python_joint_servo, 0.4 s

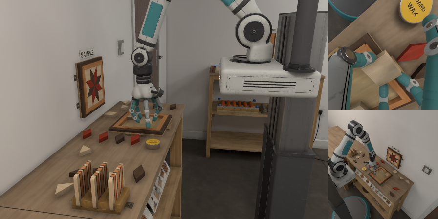R joints 2 35 125 1 22 -2, 456 -9 79, -5 1 -100, 100 -1 -5, 52, tips 0 -34 147, 94 -30 143, 20 28 147, -20 28 147, -97 -31 142. Torso joints 844. Base. Camera 185 1080 465, 17 -94 -30, -98 -18 0
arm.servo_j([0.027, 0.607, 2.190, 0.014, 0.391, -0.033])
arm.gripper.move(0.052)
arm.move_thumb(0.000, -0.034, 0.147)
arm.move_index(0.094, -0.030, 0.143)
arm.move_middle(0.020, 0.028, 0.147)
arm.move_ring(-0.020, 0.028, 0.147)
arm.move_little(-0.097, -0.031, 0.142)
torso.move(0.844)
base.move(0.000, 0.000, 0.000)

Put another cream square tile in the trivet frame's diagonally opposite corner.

arm.servo_j([0.161, 0.676, 2.168, -0.013, 0.345, -0.130])
arm.gripper.move(0.037)
arm.move_thumb(0.000, -0.028, 0.145)
arm.move_middle(0.017, 0.023, 0.145)
arm.move_ring(-0.018, 0.025, 0.146)
arm.move_little(-0.096, -0.031, 0.142)
